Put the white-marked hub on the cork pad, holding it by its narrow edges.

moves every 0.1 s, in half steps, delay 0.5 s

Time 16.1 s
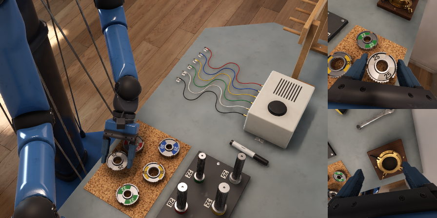C553 R441727317505600495432500426094e417694392 L461760396483569429403500524070e455696512

L500500500
hold
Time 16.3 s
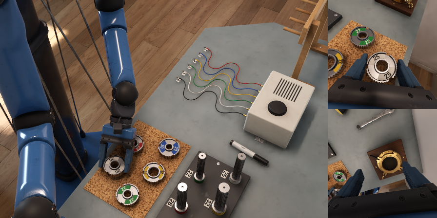C553 R441727317505600495432500426094e417694392 L458765396482569429403500524070e455696510

L500500500500500500524
hold
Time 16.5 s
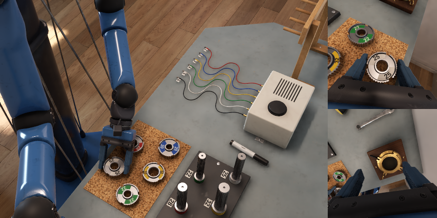C553 R441727317505600495432500426094e417694392 L458768396482569429403500524070e455696510

hold
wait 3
L499496502
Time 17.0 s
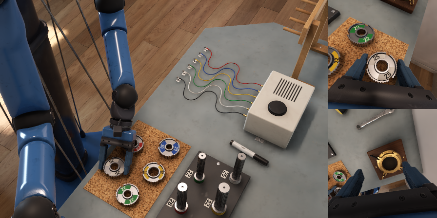C553 R441727317505600495432500426094e417694392 L458768396482569430403500524070e455696509

L502478505
L503456511
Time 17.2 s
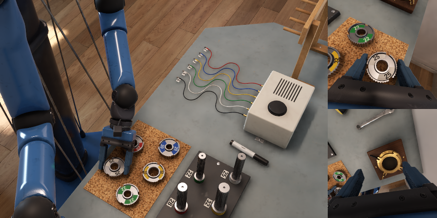C553 R441727317505600495432500426094e417694392 L458768396483569430403500524073e455696509

L505434523
L507420536
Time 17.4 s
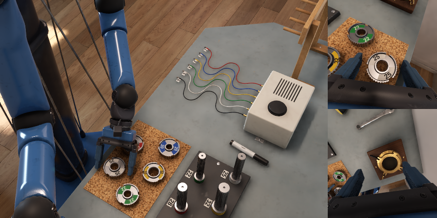C553 R441727317505600495432500426094e417694392 L458768396482569429403500524094e455696509

L511418550
L514428553
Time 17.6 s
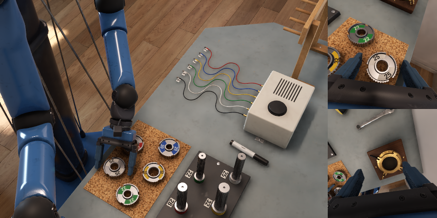C553 R441727317505600495432500426094e417694392 L458768396482569429403500524094e455696510

L508458534
L501486510
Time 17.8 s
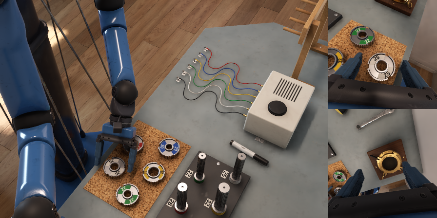C553 R441727317505600495432500426094e417694392 L458764397482569430403500524094e455696512

hold
hold
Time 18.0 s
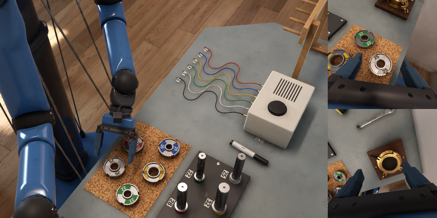C553 R441727317505600495432500426094e417694392 L459757400483569430403500524094e453695518

hold
hold
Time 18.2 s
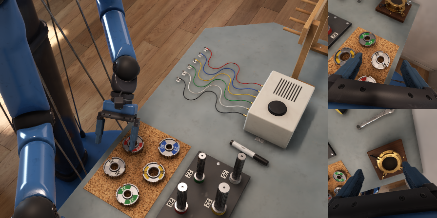C553 R441727317505600495432500426094e417694392 L461747407483569430403500524094e451694525

L501500503
hold
